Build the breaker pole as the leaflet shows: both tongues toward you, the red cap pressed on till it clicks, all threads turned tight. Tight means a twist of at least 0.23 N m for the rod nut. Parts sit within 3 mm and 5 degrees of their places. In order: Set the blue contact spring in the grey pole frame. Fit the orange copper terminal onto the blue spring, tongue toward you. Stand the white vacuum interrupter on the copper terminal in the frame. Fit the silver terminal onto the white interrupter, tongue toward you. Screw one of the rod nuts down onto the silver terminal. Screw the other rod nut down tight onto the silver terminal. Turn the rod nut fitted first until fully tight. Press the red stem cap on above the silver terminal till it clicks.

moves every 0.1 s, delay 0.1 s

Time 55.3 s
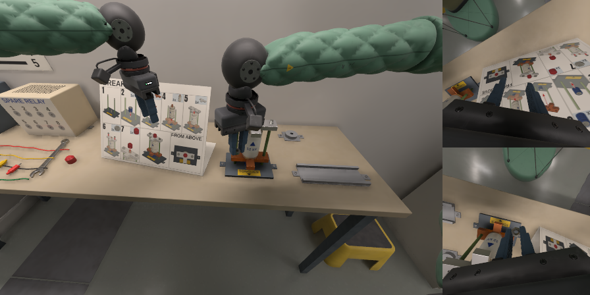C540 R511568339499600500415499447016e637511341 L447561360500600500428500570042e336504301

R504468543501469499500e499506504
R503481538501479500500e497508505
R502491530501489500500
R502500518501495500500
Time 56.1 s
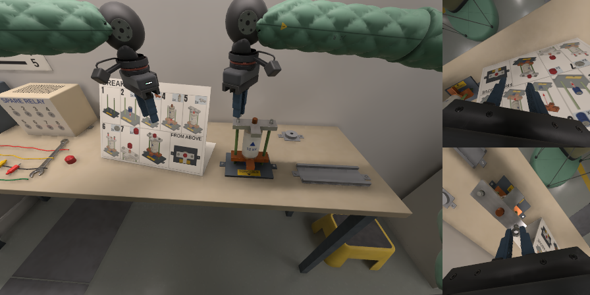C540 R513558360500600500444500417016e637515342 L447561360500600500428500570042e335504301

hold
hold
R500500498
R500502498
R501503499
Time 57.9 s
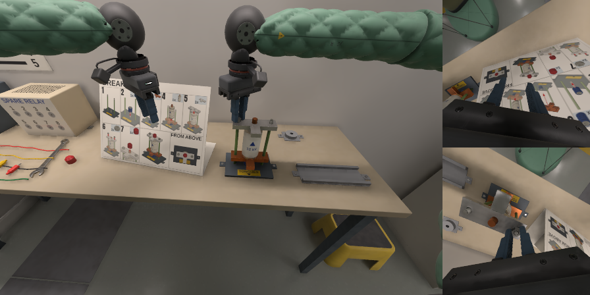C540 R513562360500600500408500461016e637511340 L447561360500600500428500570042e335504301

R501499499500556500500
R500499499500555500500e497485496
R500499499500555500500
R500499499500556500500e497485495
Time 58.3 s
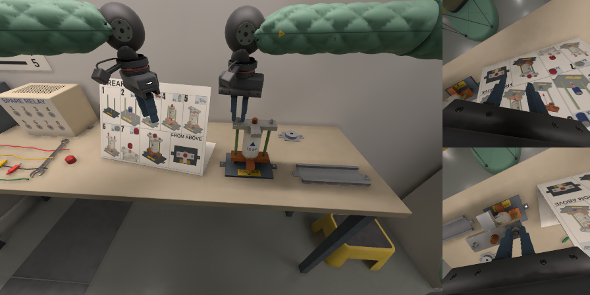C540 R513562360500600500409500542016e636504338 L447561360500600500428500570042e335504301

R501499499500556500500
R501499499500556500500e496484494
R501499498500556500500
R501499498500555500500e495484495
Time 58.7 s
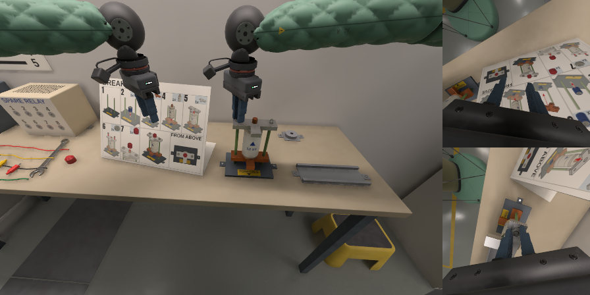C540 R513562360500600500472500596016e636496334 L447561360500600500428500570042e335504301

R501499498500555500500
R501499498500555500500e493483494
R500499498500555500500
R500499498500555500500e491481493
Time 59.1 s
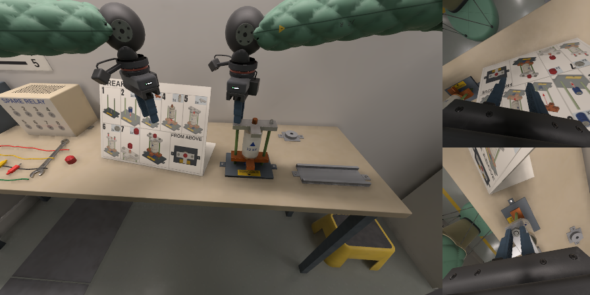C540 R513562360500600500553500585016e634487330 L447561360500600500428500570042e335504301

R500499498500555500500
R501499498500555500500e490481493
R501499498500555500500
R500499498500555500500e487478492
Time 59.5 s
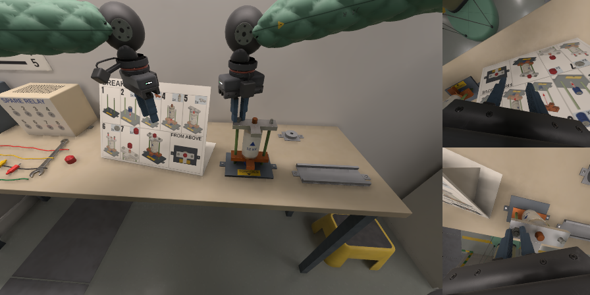C540 R513562360500600500598500518016e631478325 L447561360500600500428500570042e335504301

R500499498500556500500
R500499498499555500500e484476490
R500499498499555500500
R500499498500555500500
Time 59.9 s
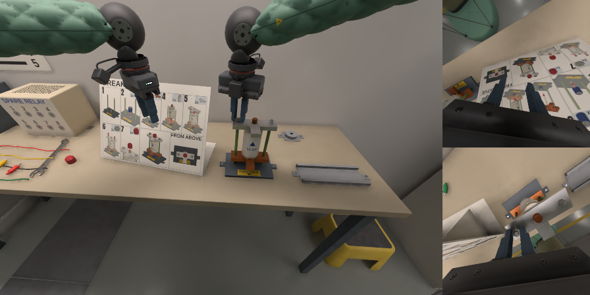C540 R513563360500600500579500438016e625466319 L447561360500600500428500570042e335504301

R500499498500553500511e479475488
R500499498500539500500
R500499498500521500500
R501498500500509500500
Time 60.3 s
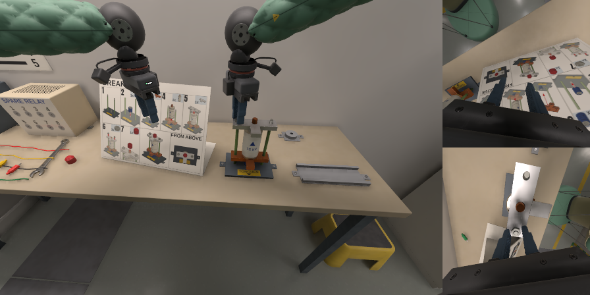C540 R513563360500600500524500403027e620457313 L447561360500600500428500570042e336504301

hold
hold
R501499498
hold
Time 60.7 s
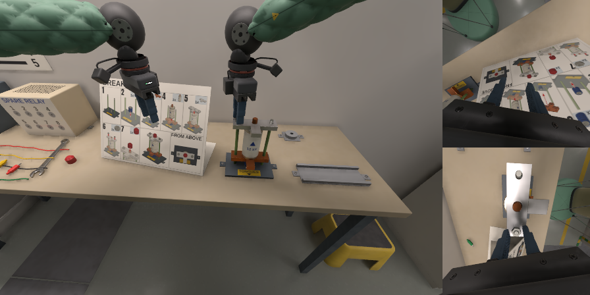C540 R513562360500600500519500402027e619457313 L447561360500600500428500570042e336504301

hold
hold
R501499499500480500500
R501499499500460500500
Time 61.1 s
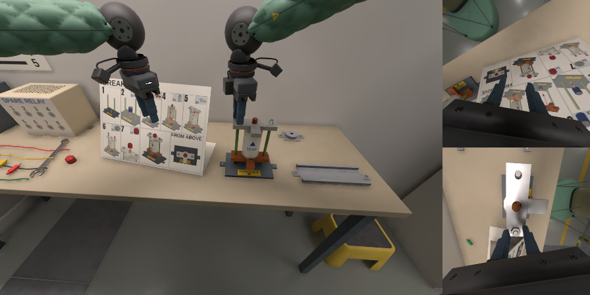C540 R513562360500600500524500403027e621459314 L447561360500600500428500570042e336504301

R502500500500450500500e514529522
R502499500500445500500
R501499499500442500500e512531521
R500499498500441500500
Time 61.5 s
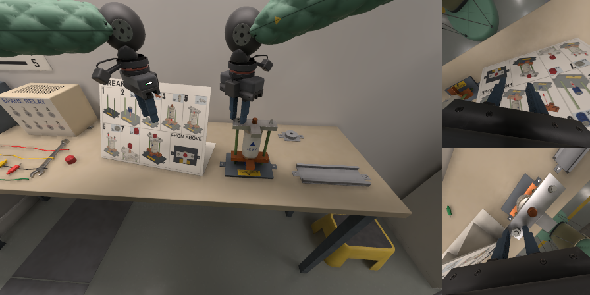C540 R513563360500600500585500447027e628471321 L447561360500600500428500570042e335504301

R500499498500441500500e509529519
R501499499500443500500
R501499499500443500500e507526516
R501499499500443500500
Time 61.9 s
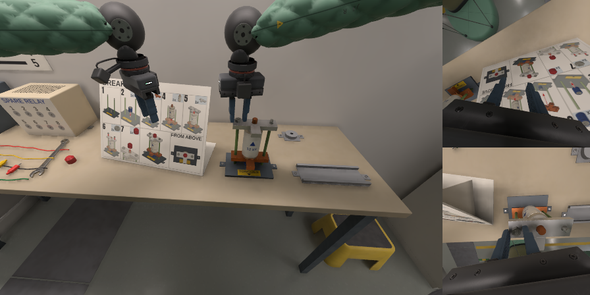C540 R513562359500600500594500533027e632482328 L447561360500600500428500570042e335504301

R500499499500445500500e504524514
R500499499500445500500
R500499499500444500500e503523513
R501499499500445500500
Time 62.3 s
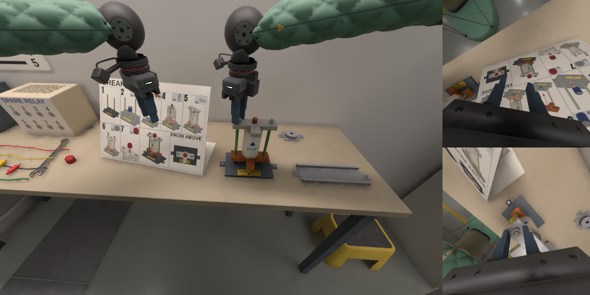C540 R513562359500600500538500593027e635491332 L447561360500600500428500570042e335504301

R501499499500445500500e502522512
R501499499500444500500e501520511
R500499499500443500500
R500499499500444500500e500521511
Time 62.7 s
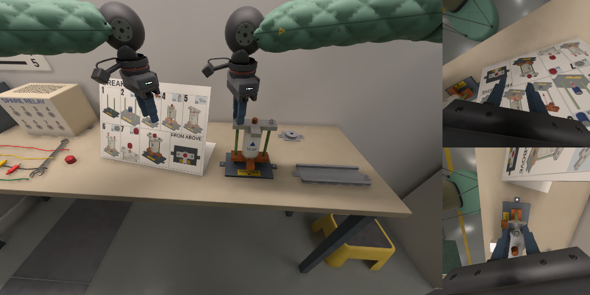C540 R513563359500600501457499590027e636500336 L447561360500600500428500570042e335504301

R500499499500444500500
R501498499500444500500e499519509
R501499499500452500473
R500499499500469500500
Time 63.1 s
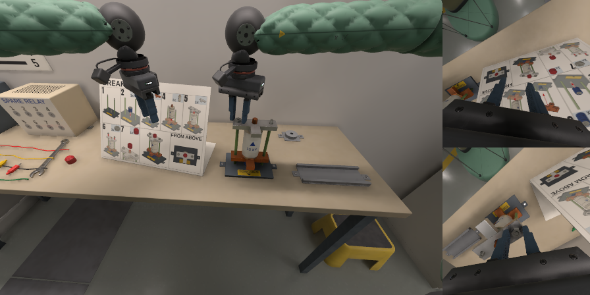C540 R513562359500600500404500529027e637507338 L447561360500600500428500570042e335504301

R500499499500484500500
R500499499500494500500
hold
R501499499500500500500
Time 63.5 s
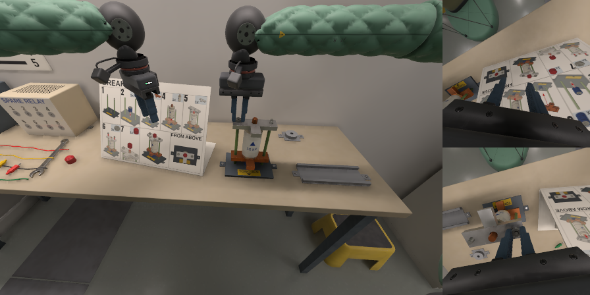C540 R513562360500600500400500507016e637509339 L447561360500600500428500570042e335504301

hold
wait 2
R500499499500520500500e497494500
R500499498500540500500
R500499498500550500500e496486496
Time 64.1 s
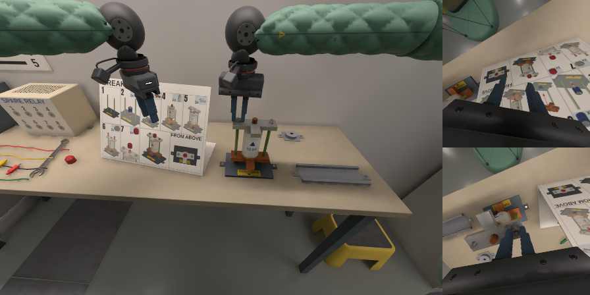C540 R513563360500600500407500536016e637506338 L447561360500600500428500570042e335504301

R501499498500553500500
R501499498500556500500e496485495
R501499498500556500500
R500499498500556500500e495483495
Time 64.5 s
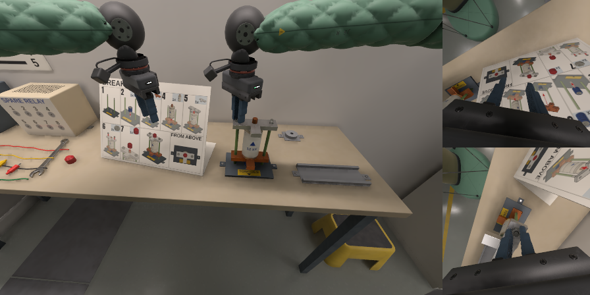C540 R513562360500600501462500593016e636498335 L447561360500600500428500570042e335504301

R500499498500556500500
R500499498500555500500e495484495
R501499498500555501500e493484494
R501499498500556500500e493481493
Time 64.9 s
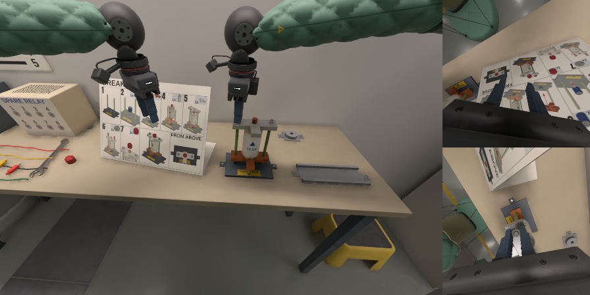C540 R513563360500600500544500590016e634490331 L447561360500600500428500570042e335504301

R501499498500557500500
R500499498500556500500e491481493
R500499498500557500500
R500499498500559500500e489477491
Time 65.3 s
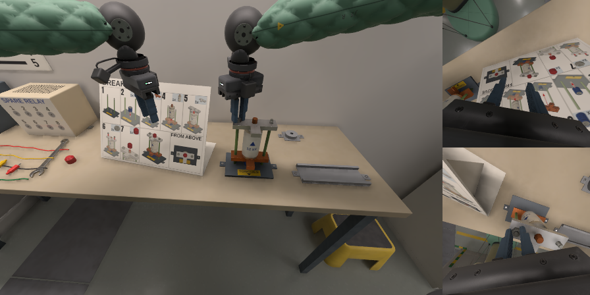C540 R513562360500600500597500525016e631481327 L447561360500600500428500570042e335504301

R500499498500558500500
R500499498500557500500e486476490
R500499498500559500500
R500499498500558500500e482473487
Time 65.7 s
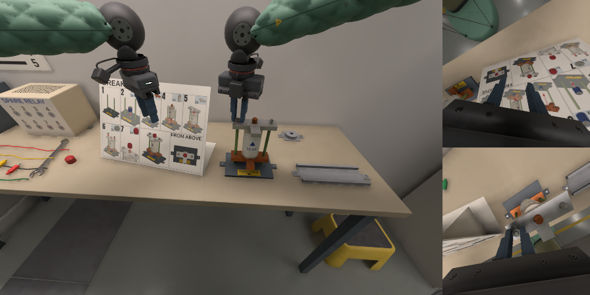C540 R513563360500600500580500441016e626469320 L447561360500600500428500570042e335504301

R500499498500558501500
R500499498500549500511
R500499498500531500500
R500499498500515500500
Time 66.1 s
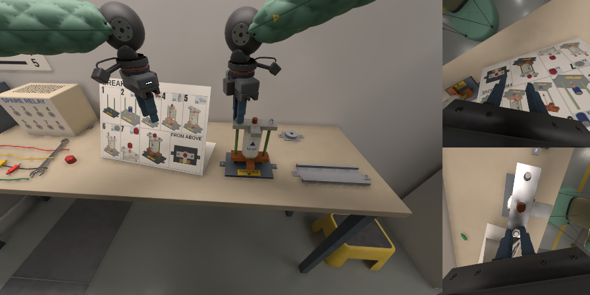C540 R513563360500600500524500403022e621459314 L447561360500600500428500570042e336504301

hold
R501499499500501500500
hold
hold
hold
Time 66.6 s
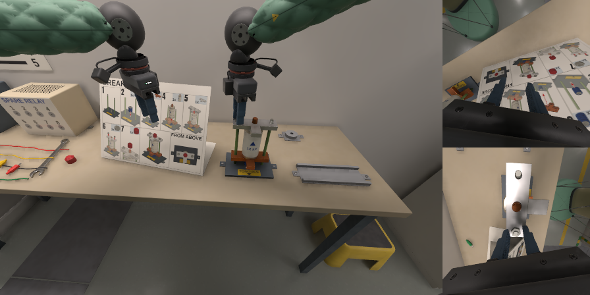C540 R513563360500600500519500402027e620458314 L447561360500600500428500570042e336504301

hold
R501498499500480500500e504511511
R501498499500460500500
R501500500500449501500
R501500499500445501500e514531521
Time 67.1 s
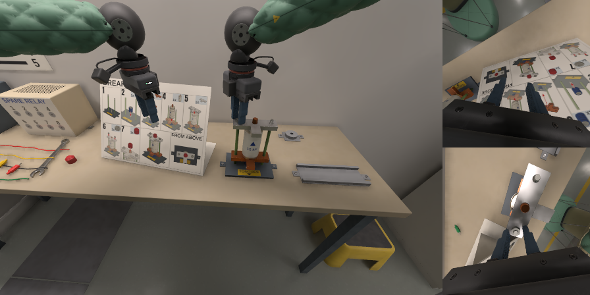C540 R513563360500600500563500423027e625466319 L447561360500600500428500570042e336504301

R502499499500441500500
R501498499500441500500e510529519
R500499499500441500500
R500499498500442500500e507527518
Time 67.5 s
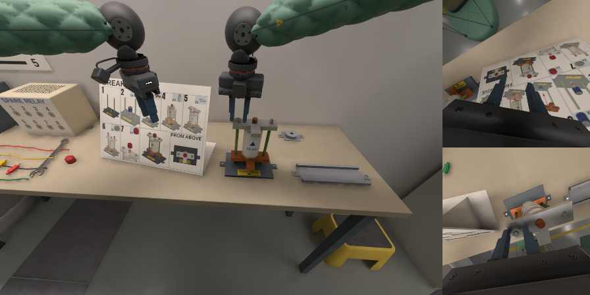C540 R513562360500600500600500500027e630477325 L447561360500600500428500570042e335504301

R501499499500443500500
R501499499500444500500e505525515
R501500499500444500500
R500499499500444501500e504523513
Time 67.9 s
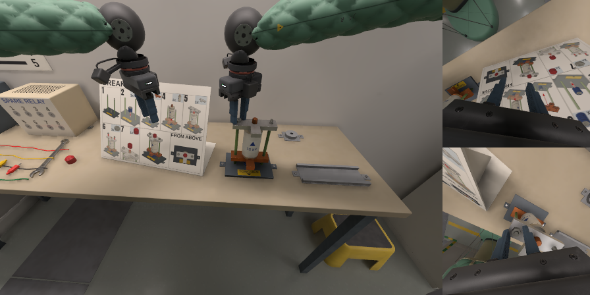C540 R513563359501600500565500576027e634488330 L447561360500600500428500570042e335504301

R500499499500444501500
R500498499500444500500e502522512
R501499499500445500500
R501499499500445500500e501521511
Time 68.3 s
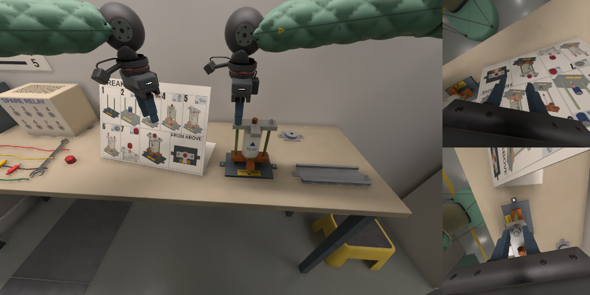C540 R513562359500600500486500599027e636497334 L447561360500600500428500570042e335504301

R501499499500444500500
R500499498500444500500e499520511
R500499499500444500500e499517509
R500499499500445500500
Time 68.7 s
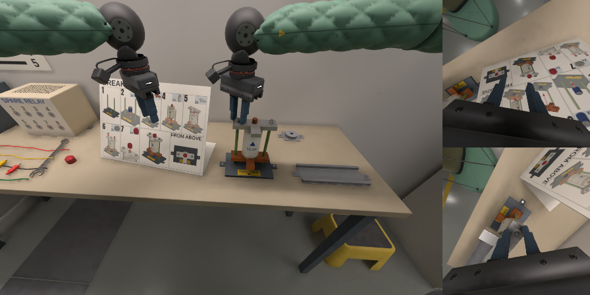C540 R513563359500600500417500556027e637504337 L447561360500600500428500570042e335504301

R500499499500451500473
R501499499500467500500e499512506
R501499499500484500500
hold
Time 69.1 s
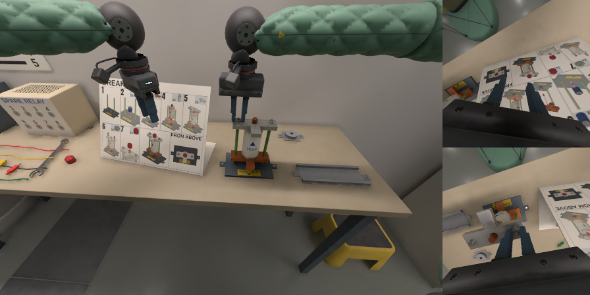C540 R513563359500600500400500508016e637508339 L447561360500600500428500570042e335504301

R500499498500499500500
hold
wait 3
R500499499500520500500
R500499499500540500500e498491498
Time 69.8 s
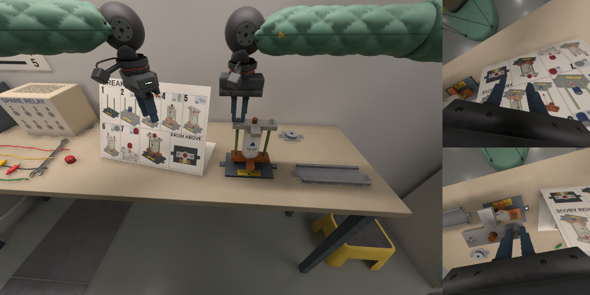C540 R513563359500600500401500510016e637508339 L447561360500600500428500570042e335504301

R500499499500550500500
R500499499500554500500e497486496
R501499499500555500500
R501499499500557500500e496484495
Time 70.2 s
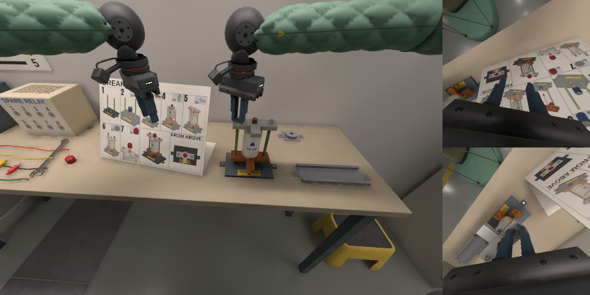C540 R513563360500600500435500576016e636501336 L447561360500600500428500570042e335504301

R501499499500555500500
R500499499500555500500e494484495
R500499499500555500500
R500499499500556500500e493482494
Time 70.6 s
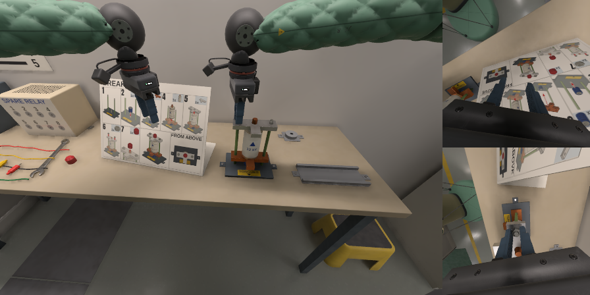C540 R513563360500600500514500599016e635493333 L447561360500600500428500570042e335504301

R501499499500555500500
R501499499500556500500e492481493
R501499498500557500500
R500499498500558500500e490479492
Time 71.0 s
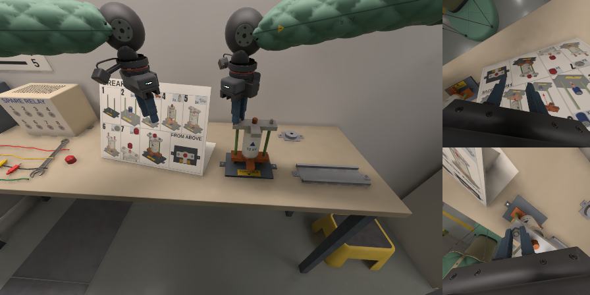C540 R513563360500600500583500555016e633484328 L447561360500600500428500570042e335504301

R500499498500558500500
R500499498500559500500e487477491
R500499498500558500500
R500499498500559500500e484475489
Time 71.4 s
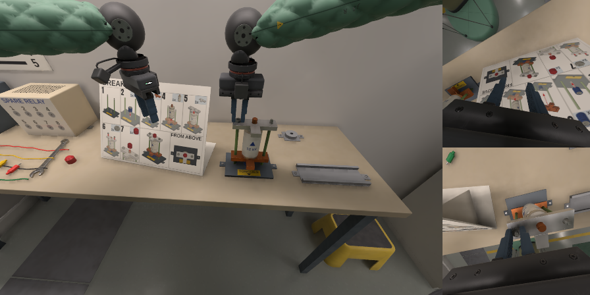C540 R513563360500600500596500471016e629473322 L447561360500600500428500570042e335504301

R500499498500558500500
R500499498500558500500e480473488
R500499498500549500511
R500499499500531500500
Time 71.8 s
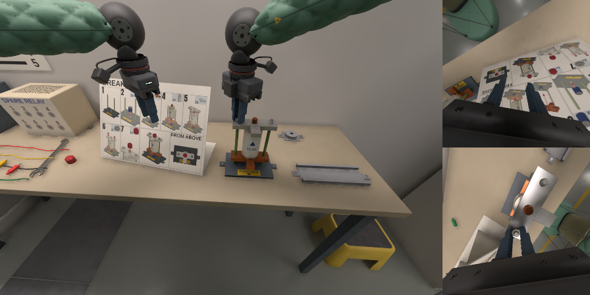C540 R513563360500600501539501408016e622461316 L447561360500600500428500570042e335504301

R500499499499515500500
R501498499500505500500
hold
R501498499500500500500
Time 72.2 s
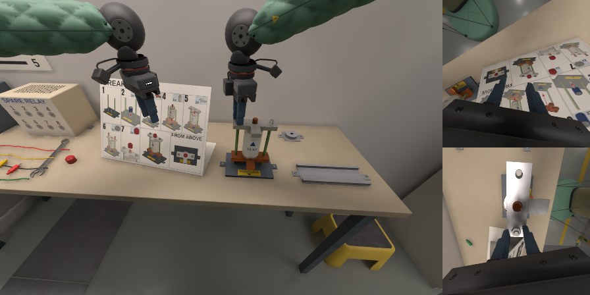C540 R513563360500600500519500402027e621459314 L447561360500600500428500570042e336504301

R501499499
hold
hold
hold
R501498499500480500500
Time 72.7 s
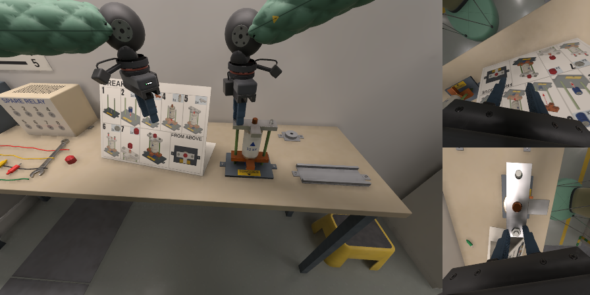C540 R513563360500600500519500402027e621459314 L447561360500600500428500570042e336504301

R501498499500460500500e510523517
R501500499500448500500
R501500499500444500500e513530521
R501499499500442500500
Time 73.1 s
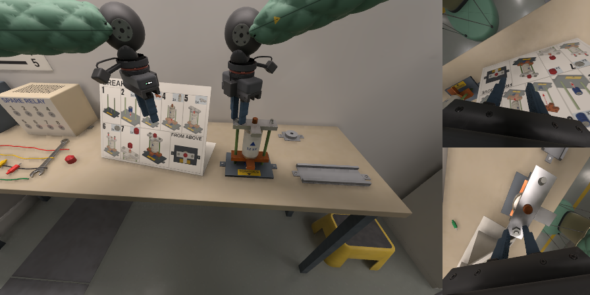C540 R513563360500600500572500431027e627470321 L447561360500600500428500570042e336504301

R501499499500442500500e511529519
R501499498500442500500
R500499498500442500500e508527517
R501499499500443501500
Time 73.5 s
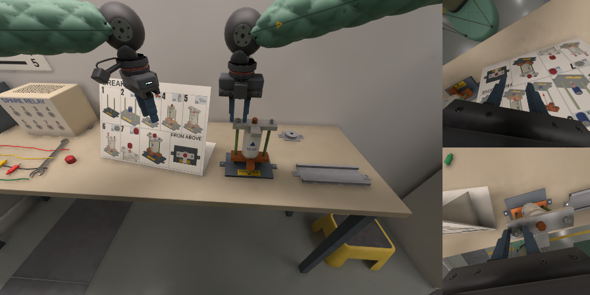C540 R513563359500600500599500511027e632481327 L447561360500600500428500570042e335504301

R501499499500443500500e505525514
R501499499500443500500
R500499499500444500500e502522513
R500499499500444500500
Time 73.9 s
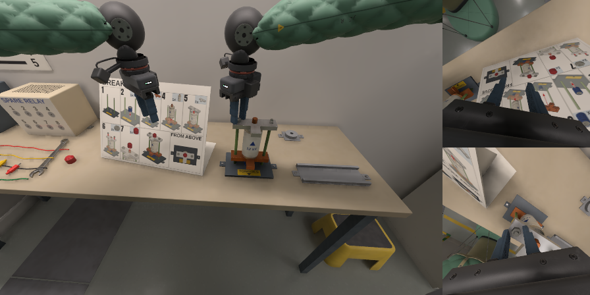C540 R513563359500600500557500582027e635490331 L447561360500600500428500570042e335504301

R500499499500444500500e501521513
R500499499500443500500
R501499499500444500500e501521511
R501499499500444500500
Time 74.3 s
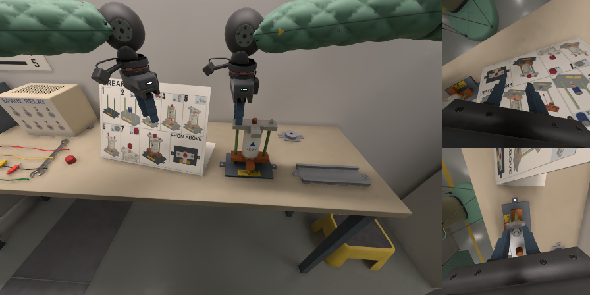C540 R513563359500600500476500597027e636499335 L447561360500600500428500570042e335504301

R501499499500444500500e500520510
R500499499500444500500
R500499499500444500500e499518509
R500499499500453500473
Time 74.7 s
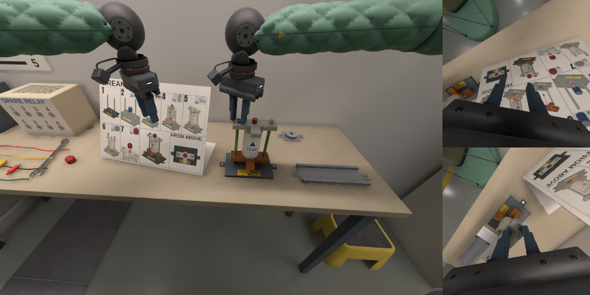C540 R513563360500600500412500547027e637506338 L447561360500600500428500570042e335504301

R501499499500469500500
R500498499500483500500
R500499499500493500500
hold
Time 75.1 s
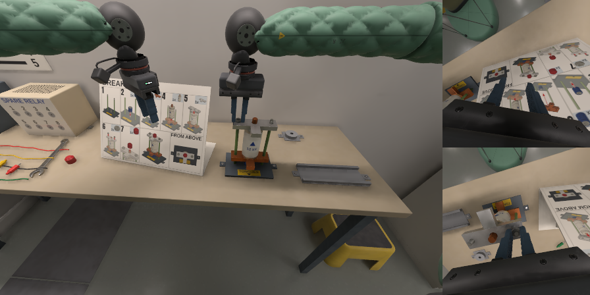C540 R513563360500600500400500507016e637509340 L447561360500600500428500570042e335504301

hold
hold
hold
R501499499500519500500e499495499
R501499499500539500500
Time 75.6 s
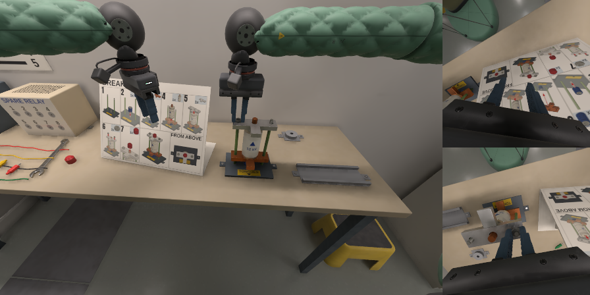C540 R513563360500600500402500518016e637508339 L447561360500600500428500570042e335504301

R501499499500549500500e497489497
R501499499500554500500e496484495
R500499499500556500500
R500499499500558500500e495485496
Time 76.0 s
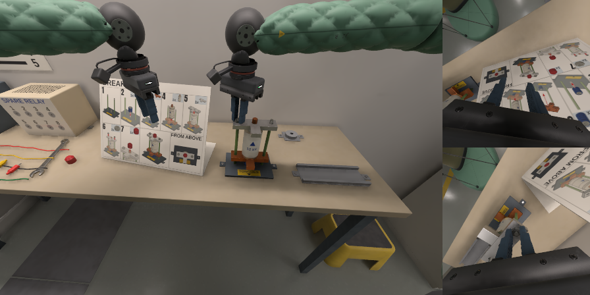C540 R513563360500600500443500582016e636501336 L447561360500600500428500570042e335504301

R501499499500557500500
R501499499500556500500e495484495
R501499499500556500500
R501499499500557500500e493482494
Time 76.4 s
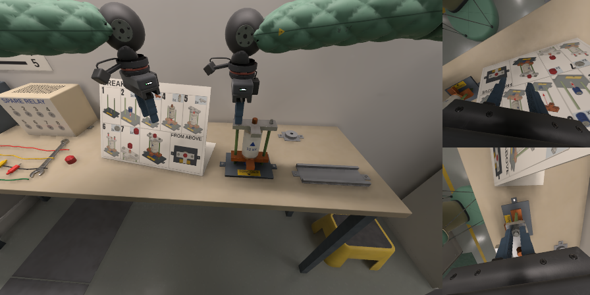C540 R513563360500600500524500597016e635494333 L447561360500600500428500570042e335504301

R501499499500557500500
R500499499500557500500e491481493
R500499499500557500500
R500499499500556500500e490480493
